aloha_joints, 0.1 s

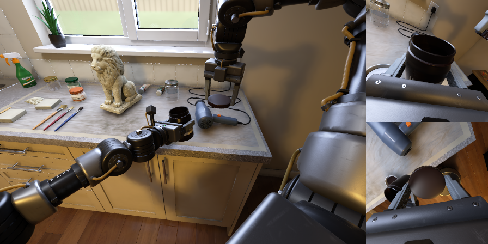R joints -16 137 22 109 -72 41 -161, 422 -455 217, 0 0 -100, -92 -39 0, 79. L joints 75 -14 -88 76 -8 -19 -89, 513 -364 111, 30 -94 -19, -91 -34 23, 81. Torso joints 677. Camera 119 -55 478, 63 -50 -59, -62 -78 0
[1.310, -0.241, -1.534, 1.320, -0.144, -0.334, -1.556, 0.73, -0.275, 2.389, 0.383, 1.901, -1.253, 0.723, -2.813, 0.72, 0.677]

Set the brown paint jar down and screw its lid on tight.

[1.300, -0.327, -1.622, 1.254, -0.021, -0.375, -1.704, 0.65, -0.274, 2.389, 0.383, 1.902, -1.253, 0.723, -2.811, 0.63, 0.677]
